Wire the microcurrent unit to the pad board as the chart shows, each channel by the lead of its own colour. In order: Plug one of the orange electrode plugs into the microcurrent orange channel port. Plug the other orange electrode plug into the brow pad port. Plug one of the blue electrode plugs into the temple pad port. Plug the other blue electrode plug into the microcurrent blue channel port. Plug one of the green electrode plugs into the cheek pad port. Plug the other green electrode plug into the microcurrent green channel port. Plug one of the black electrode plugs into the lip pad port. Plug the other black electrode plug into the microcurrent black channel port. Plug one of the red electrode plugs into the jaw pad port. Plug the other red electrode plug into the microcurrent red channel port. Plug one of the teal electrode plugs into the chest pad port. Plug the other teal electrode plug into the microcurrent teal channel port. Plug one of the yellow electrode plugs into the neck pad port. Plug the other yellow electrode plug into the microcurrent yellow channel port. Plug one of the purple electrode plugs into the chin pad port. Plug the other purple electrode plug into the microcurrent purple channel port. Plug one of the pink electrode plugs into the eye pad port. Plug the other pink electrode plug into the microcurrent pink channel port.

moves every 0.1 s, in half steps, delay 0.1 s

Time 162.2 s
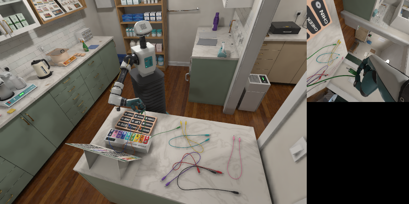C542 R468689426569535437564510576000t517539606i520553608m506545563r489543556l478542552e398700505

R497610540518490515500
R496610546518490515500
R495606549519488514500
R494604551518488513500
R493598554518488513500
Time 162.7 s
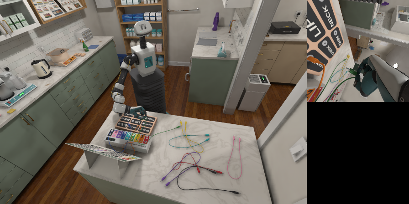C542 R466719437569553451555505583000t517539606i520553609m506545563r489543556l478542552e397708512

R495582549515492510500
R496560539511494508500
R498536526507496505500
R500518516
R499506507504498503500
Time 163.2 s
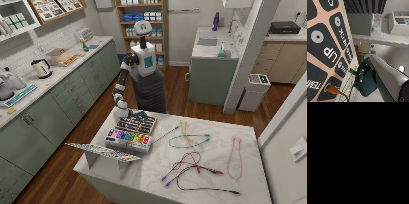C542 R465733445568561459551501586000t517539606i520553609m506545563r489543556l478542552e397713516

R500500504
hold
hold
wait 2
R499494503
hold
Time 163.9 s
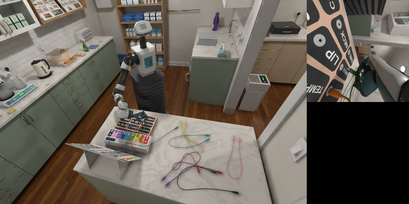C542 R465734445568562460551500586000t517539606i520553609m506545563r489543556l478542552e397713516

hold
R501496502
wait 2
R502502504491500489500
R502506504486500478500
R500510504485500476500
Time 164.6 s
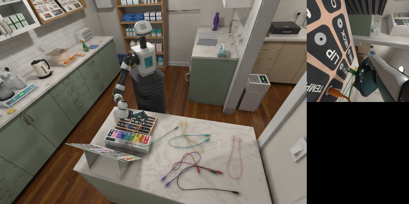C542 R465734445573554457551500586000t517539606i520553609m506545563r489543556l478542552e395713517

R499508503490500482500
R504508503495500491500
R508508502
R511508503
R511508503
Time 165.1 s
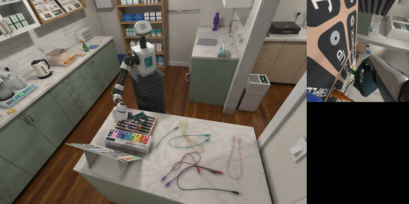C542 R466737445576548456551500586000t517539606i520553609m506545563r489543556l478542552e394714519

R506506503
R504504503
hold
hold
hold
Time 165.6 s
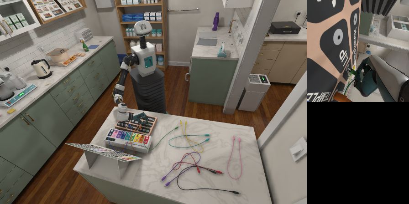C542 R467738445576548456551500586000t517539606i520553609m506545563r489543556l478542552e395715519

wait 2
R501498502
R500500504
R496500505
R492494507
R486490508
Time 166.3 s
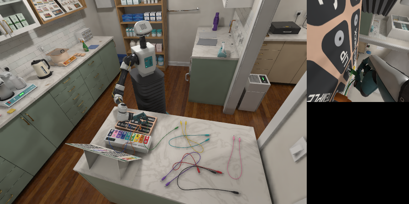C542 R466738446576548456551500586000t517539606i520553609m506545563r489543556l478542552e394715520

R481492511
R476496511499500498500
R476498511i502487491l501500499
R475502512
R474504510
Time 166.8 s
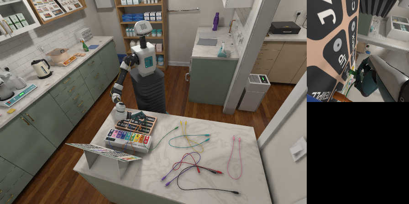C542 R463736447576547455551500586000t515539607i519553609m506545563r489543556l478542551e389712521

R475504509
R482504508
R488504507
hold
hold
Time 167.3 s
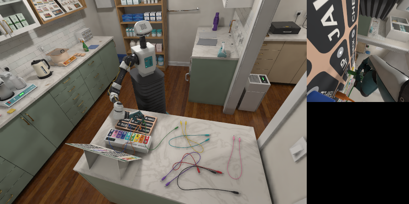C542 R459736448576547455551500586000t516538607i519554610m506545563r489543556l478542551e385711522

hold
R499502503t503516490i503484488
R499508503t504517489i504482487
R501512502i504482486
R501516502t504518488
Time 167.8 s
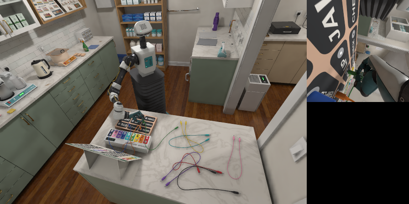C542 R459737448576546455551500586000t516539607i519554610m506545563r489543556l478542551e385711522

R499516503
R496518502
hold
R498512501
R499512503
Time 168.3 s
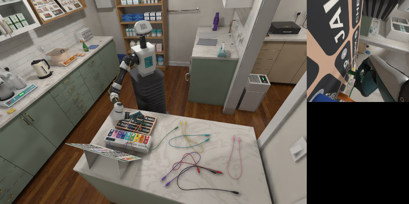C542 R459738448577546455551500586000t516539607i519554609m506545563r489543556l478542551e386712522

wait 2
R500502500t504516490i504484488m500500501l500500501
R499504503t503507495i502493493m500498503r500498504l500500503
R499502503t502497499i500504497m500500506r501496506l501498506
Rt501493501i499508498m500499506r500499505l501498506
R497498504t501493502i499508500r500500503l500499503
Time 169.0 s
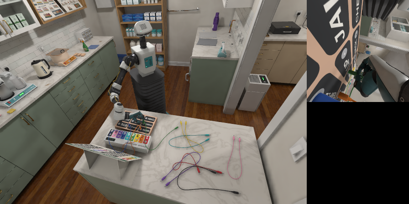C542 R459738448576547455551500586000t517536606i519557607m506544568r490540562l479540556e386712522

Rt501495501i499506501m500500502r500500502l500500502
R502492504t500499500i500501501m500500502r500500502l500500502
Rm500500502r500500502
R502496504i500499500m500500502r500500502
Rm500500502r500500502l501499501
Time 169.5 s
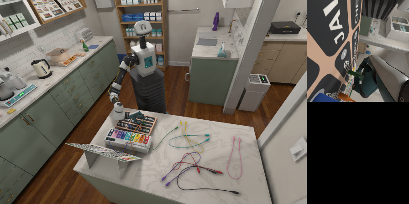C542 R458738448576547455551500586005t517532607i518562608m506543572r490540565l478540559e386712522

Rm500500502
Rm500500502
R499494503
R487480509
R476462518
R465442524501502497500
R471430523506506494500
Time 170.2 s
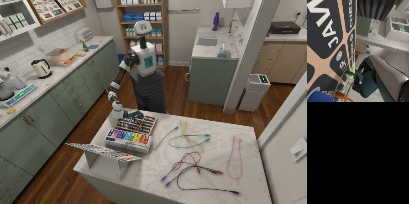C542 R454733451576547455551499586005t517532607i518562608m506543574r490540566l479539560e378706524

R506430503515514490500
R544438480522520486500
R567450463528524485500
R566464454531526490500
R557476455532528496500
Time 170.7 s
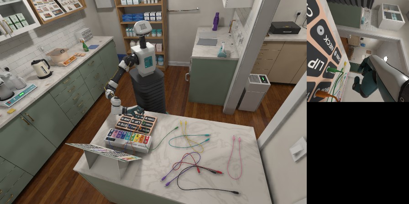C542 R464719445572550452565477573005t517532607i518562608m506543574r490540566l479539560e381706521

R548488455530528501500
R540496457530528504500
R539504458530528504500
R536508462529530507500
R535512465529530507500
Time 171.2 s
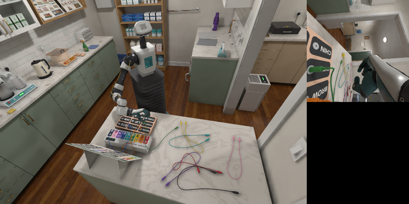C542 R472720435560563451578465551005t517532607i518562608m506543574r490540566l479539560e397713516

R534514466529530507500
R533516468528530505500
R533516473528530505500
R532516475528532505500
R536516478528532505500
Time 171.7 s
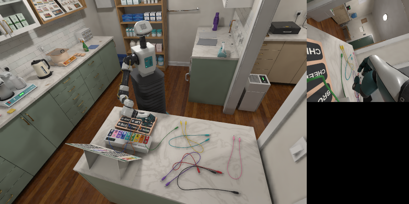C542 R480726427544579456590460518005t517532607i518562608m506543574r490540566l479539560e412716514

R537518480528532505500
R539516483528530505500
R538518486528532505500
R542514488525532504500
R542516493525532504500
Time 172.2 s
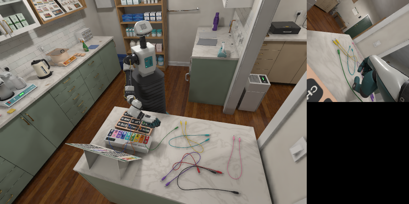C542 R488731423530589466592463485005t517532607i518562608m506543574r490540566l479539560e428718513

R545514495525532504500
R546514500525532504500
R549512502525534504500
R551510506524534503500
R555512508523534504500
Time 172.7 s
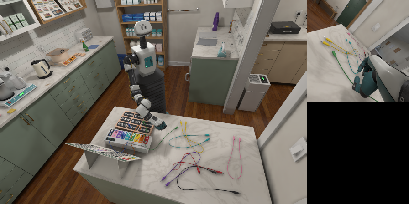C542 R499736423520596480584472454005t517532607i518562608m506543574r490540566l479539560e444717515

R555510513521534505500
R557508516522536506500
R558506518520536507500
R560508522520536507500
R557510525516538509500
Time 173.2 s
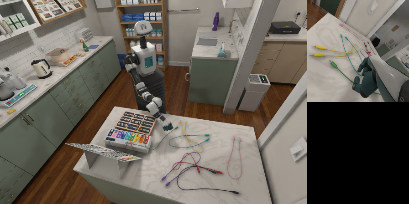C542 R512739427512599493568487428005t517532607i518562608m506543574r490540566l479539560e460713519

R556512531515538510500
R550514532511536512500
R535516526509530511500
R521518521507524512500
R508512514505514509500
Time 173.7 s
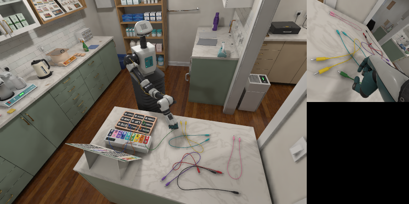C542 R520743433502600499549498413005t517532607i518562608m506543574r490540566l479539560e472709524

R503506510503508505500
hold
hold
R502496504
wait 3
R510512506498488501500
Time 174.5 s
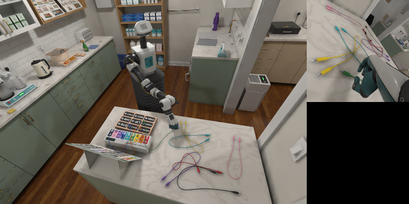C542 R521744434500600500546500411005t517532607i518562608m506543574r490540566l479539560e473709525

R516526509498478501500
R514538508500480500500
R507534505499490498500
R502522504
hold
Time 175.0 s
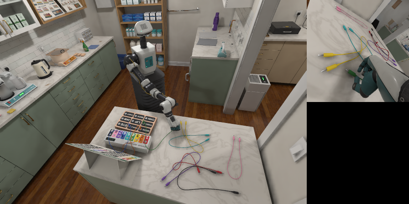C542 R523752435500600500555500417005t517532607i518562608m506543574r490540566l479539560e473710525

R501498502
hold
hold
R499498503
R499502503
R499508503
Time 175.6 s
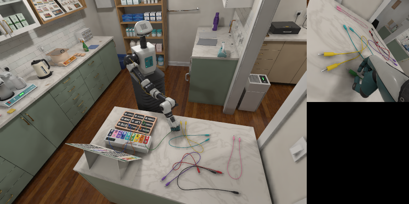C542 R523752434500600499555499417005t517532607i518562608m506543574r490540566l479539560e472710525

R499510503
R499510503
R501510502
R502510504
R500496504
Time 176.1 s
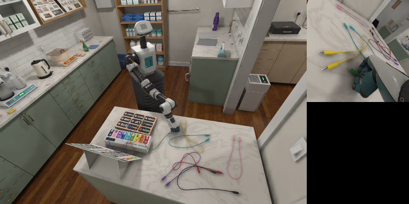C542 R523755434501600499555499416005t517532606i518561607m506543574r490540566l479539560e472710525

hold
hold
hold
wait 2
Rt500505499i500495500
Rt500505500
